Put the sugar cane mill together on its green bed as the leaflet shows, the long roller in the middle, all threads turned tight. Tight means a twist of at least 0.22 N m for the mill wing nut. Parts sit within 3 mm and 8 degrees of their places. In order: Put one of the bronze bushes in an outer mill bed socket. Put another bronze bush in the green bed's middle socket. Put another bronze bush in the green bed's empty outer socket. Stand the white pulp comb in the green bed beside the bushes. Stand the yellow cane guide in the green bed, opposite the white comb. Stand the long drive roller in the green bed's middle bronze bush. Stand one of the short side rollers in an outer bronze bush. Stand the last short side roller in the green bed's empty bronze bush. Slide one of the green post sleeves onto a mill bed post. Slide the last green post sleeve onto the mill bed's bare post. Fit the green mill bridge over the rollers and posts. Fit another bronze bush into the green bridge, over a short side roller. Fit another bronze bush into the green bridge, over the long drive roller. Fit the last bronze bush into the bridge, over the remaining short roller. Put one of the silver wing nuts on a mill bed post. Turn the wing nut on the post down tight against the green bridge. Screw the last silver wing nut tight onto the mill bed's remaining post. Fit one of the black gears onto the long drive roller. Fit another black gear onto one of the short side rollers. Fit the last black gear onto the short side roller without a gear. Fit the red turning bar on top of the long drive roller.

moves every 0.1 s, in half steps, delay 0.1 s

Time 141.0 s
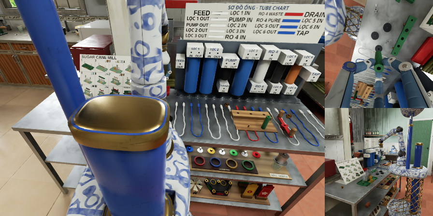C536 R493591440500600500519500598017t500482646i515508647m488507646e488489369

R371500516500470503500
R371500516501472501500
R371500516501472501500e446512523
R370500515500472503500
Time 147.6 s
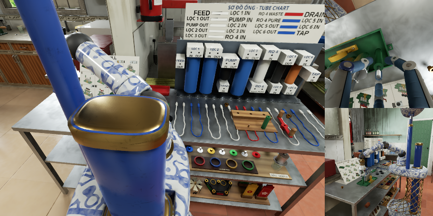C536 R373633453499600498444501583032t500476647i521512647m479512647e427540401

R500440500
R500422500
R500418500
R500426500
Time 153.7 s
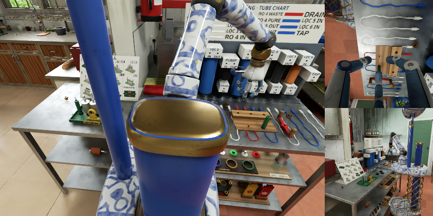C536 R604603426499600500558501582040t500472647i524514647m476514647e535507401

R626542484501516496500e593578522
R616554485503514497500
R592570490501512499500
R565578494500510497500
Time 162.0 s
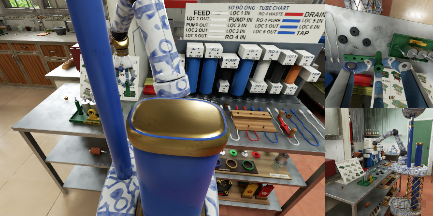C536 R449598446500600499409501542016t500483646i514508646m486507646e485498385

R400508513501484501500
R428516510501490501500
R458522506500492503500
R482518504t500511495m513493493
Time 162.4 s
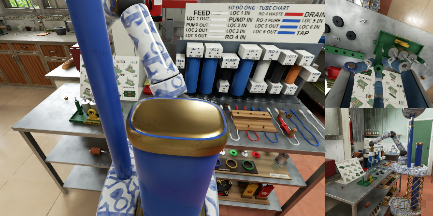C536 R428600448501600499405501530016t500483646i514508646m486507646e474506391

R494510503
R500504500
R503500500501500501500
hold
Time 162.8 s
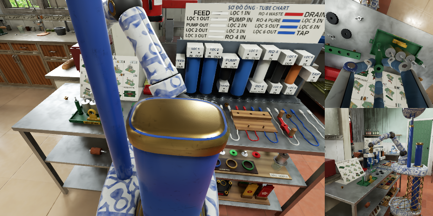C536 R425603448500600499404500528016t500483646i514508646m487507646e473508392

R500498500
hold
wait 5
R503498500
hold
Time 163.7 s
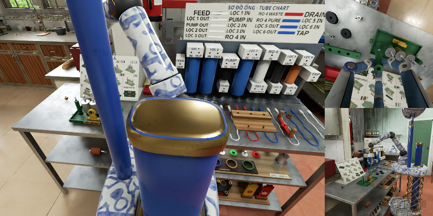C536 R425603449499600499404500528016t500483646i514508646m487507646e473507392

hold
hold
R500504497
R499508496
R499512496
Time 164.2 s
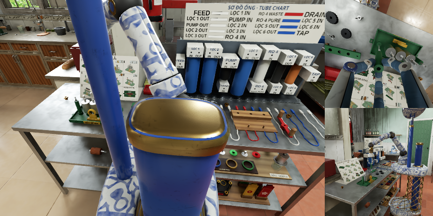C536 R426604448499600499404499528016t500483646i514508646m487507646e473507392

R500516497500500497500
R500518497
R501518499
R501514499
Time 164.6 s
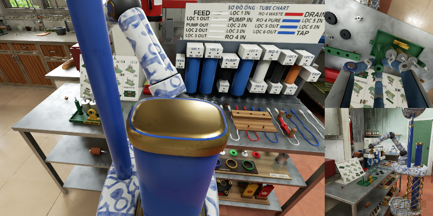C536 R425607448501600499404501528016t500483646i514508646m487507646e472509393

R500510500
hold
hold
hold
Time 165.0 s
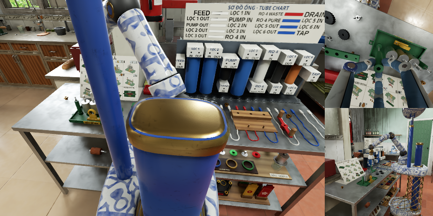C536 R425610448501600499404501528016t500483646i514508646m487507646e471509393

R500504500
R500512500
R501532499e487512504
R503550500e480518509
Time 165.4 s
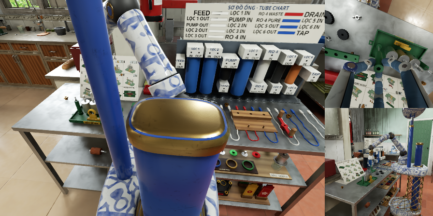C536 R425612448500600499404501528016t500483646i514508646m487507646e471510394

R501564501
R500570500499500499500
R500566500
R501556499
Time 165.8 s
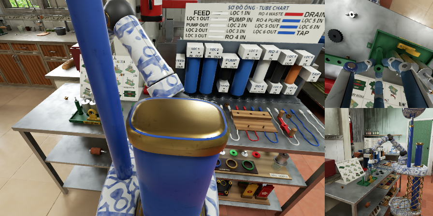C536 R425627448501600498404502528016t500483646i514508646m487507646e466515397

R501538499
R503518500501500499500
R503506500
hold
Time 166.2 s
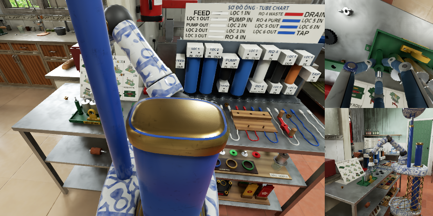C536 R425634448502600498404502528016t500484646i514508646m487508646e464520400

hold
Rt500508496i490493495m509493495
Rt500503499i497498499m503498499
Rt500499500i501500500m499500500
Rt500499500i501501500m499501500
R500500500t500498500i501501500m498501500
R500500500t500497500i501501500
Rt500494500i504502499m494503499
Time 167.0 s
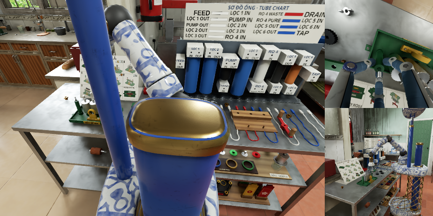C536 R425634448502600499404502528021t500482646i516510647m485509647e463520400

Rt500496500i504502499
Rt500497500m496502500
Ri502501500
hold
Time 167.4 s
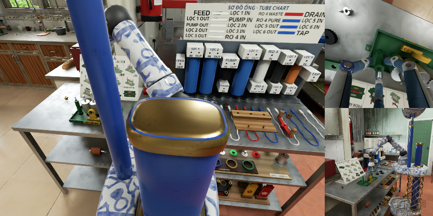C536 R425634448502600499404502528031t500477646i520512646m480512646e463520400

hold
R500496500
R500490500
R500478500
R500466500
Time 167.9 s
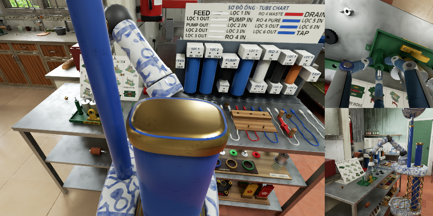C536 R425632448502600499404502528032t500476646i521512646m480512647e464519400

R501454499
R504446501500502500500t500497500i503502500m497502500
R521448510500508500500t500491500i508504500m492504500
R541456521500518500500t500486500i512507500m488507500
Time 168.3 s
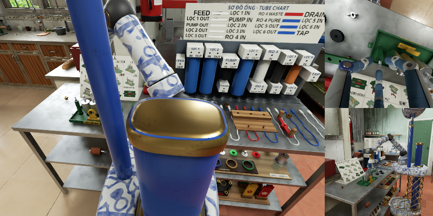C536 R426622448502600499404502530035t500475646i522513646m478513647e467515397

R564472532500530500500t500483500i515508500m485508500
R584486541499540499500t500483500i516509500m484509500
R591494545499548499500t500487500i512507500m488507500
R594498545500556500500t500493500
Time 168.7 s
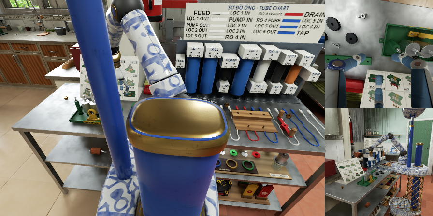C536 R441617456501600498415502552074t500455646i539522646m462522647e473510397

R592502543500560500500
R589504543499560499500
R588514545499560499500e510514524
R586526543501560499500
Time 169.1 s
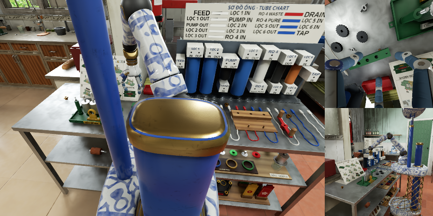C536 R461618466501600497447503584084t500450646i543525646m457525647e479510401

R578544538501556499500
R571560534500554497500
R552572524500546497500
R531574514501534499500
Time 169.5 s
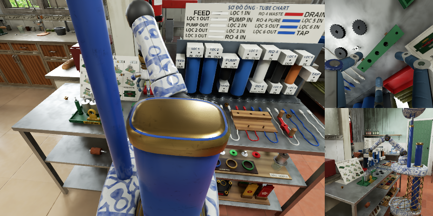C536 R477629474501600496486504599084t500450646i543525646m457525647e480517410

R516562507503524500500
R506546503501514501500
R503528500500506500500
R500512500
